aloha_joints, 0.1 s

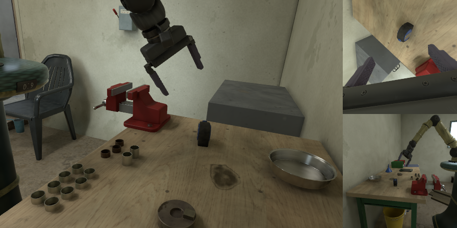R joints -2 32 10 110 58 18 0, 601 167 212, 39 41 -82, -58 -58 -57, 110. Torso joints 799. Camera 766 -424 320, -28 90 -33, 94 32 7
[-0.035, 0.567, 0.173, 1.919, 1.020, 0.306, 0.008, 1.00, 0.799]

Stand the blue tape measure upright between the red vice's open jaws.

[-0.228, 0.627, 0.029, 1.829, 0.830, 0.291, 0.060, 1.00, 0.799]
